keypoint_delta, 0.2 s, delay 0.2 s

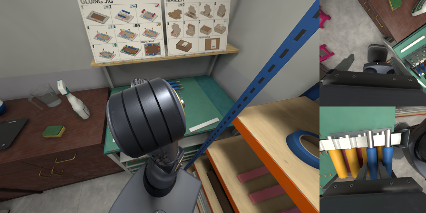R -78 507 356, 0 100 0, 22 0 -97, 32. L -490 247 56, 0 100 0, 53 0 85, 110. Base. Head -58 49. Camera 639, 0 75 66, 100 0 0

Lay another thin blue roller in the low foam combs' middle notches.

R499489501500500499500500499 L500500500 B500500500 E501499
